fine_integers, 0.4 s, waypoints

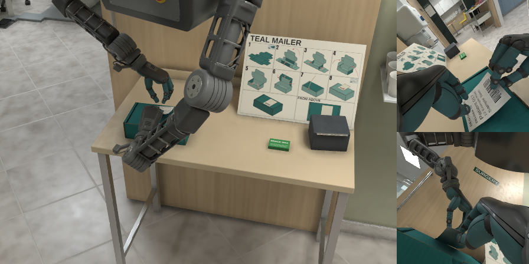R -10 54 905, 84 35 -42, 42 8 91, 0, tips 15 41 123, 17 52 124, 7 45 63, -10 43 56. L 61 83 915, 3 -10 -99, -37 92 -11, 10, tips 15 -34 124, 21 -59 125, 4 -60 126, -13 -60 121. Base. Camera -1040 -827 1807, 67 46 -59, 56 -83 -1
-1042,5355,90501,13296,18271,12415,0,1526,4128,12275,1685,5195,12397,658,4475,6305,-998,4288,5563,6085,8333,91459,-5982,30690,-1694,1037,1505,-3413,12446,2106,-5938,12542,386,-5962,12574,-1258,-6038,12135,0,0,0

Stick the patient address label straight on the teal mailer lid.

-1417,5255,89248,13366,18325,12370,0,1773,5031,11966,1845,4367,11984,657,4479,6300,-994,4234,5584,6136,8273,91494,-5990,30681,-1702,1051,1540,-3375,12424,2104,-5954,12547,388,-5989,12596,-1235,-6015,12138,-7,21,1
